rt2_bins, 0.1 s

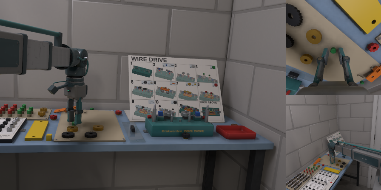R 665 -276 23, 0 0 -100, 77 64 0, 29. Base. Camera -416 -306 331, 96 -20 -19, -19 -98 6

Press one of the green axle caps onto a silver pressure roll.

0 128 128 127 128 128 128 177 128 128 128
